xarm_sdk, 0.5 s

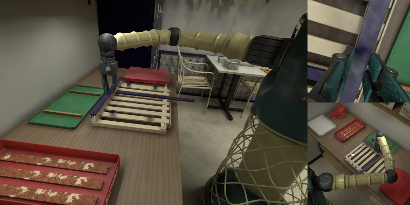R 581 -752 81, 1 0 -100, 67 -74 1, 25. Base. Camera 971 -38 457, -62 -61 -49, -73 68 8
arm.set_servo_cartesian([581.3, -751.8, 81.0, 179.7, -0.2, 42.1])
arm.set_gripper_position(187)
base.move(0.0, 0.0, 0.0)

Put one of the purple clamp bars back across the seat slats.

arm.set_servo_cartesian([581.1, -752.0, 74.0, 179.7, -0.2, 42.1])
arm.set_gripper_position(120)
base.move(-0.1, 0.0, 0.0)
